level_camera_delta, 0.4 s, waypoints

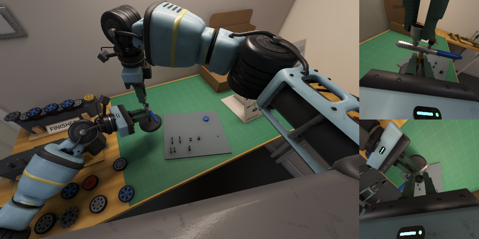R -129 313 364, 0 100 -1, -5 1 100, 24. L -120 383 350, 81 21 55, 56 -1 -83, 13. Base. Head -11 50. Camera 1344, 0 77 64, 100 0 0

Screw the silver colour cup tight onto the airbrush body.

R500500500500453500507 L500498500500500500487 B500500500 E500500
